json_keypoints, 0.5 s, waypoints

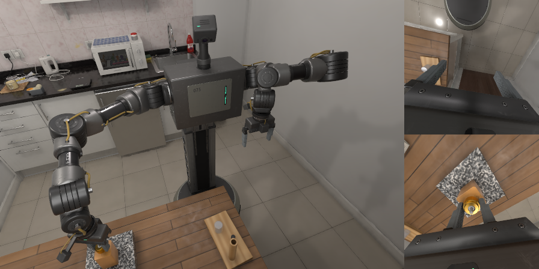R 536 -557 153, 0 0 -100, -40 -92 0, 35. L 365 130 292, 0 0 -100, 0 100 0, 110. Base. Camera 955 -294 899, -74 22 -63, 31 95 -4
{"right": {"points": [535.9, -557.0, 272.8, 546.9, -531.7, 152.8, 525.1, -582.0, 152.7]}, "left": {"points": [365.0, 130.1, 412.2, 365.0, 195.1, 292.2, 365.1, 65.1, 292.1]}, "base": [0.0, 0.0, 0.000]}

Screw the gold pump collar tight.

{"right": {"points": [536.3, -557.1, 273.0, 560.7, -557.7, 153.0, 512.1, -556.3, 153.0]}, "left": {"points": [365.1, 129.8, 412.2, 365.0, 194.8, 292.2, 365.1, 64.8, 292.2]}, "base": [0.2, 0.0, 0.000]}
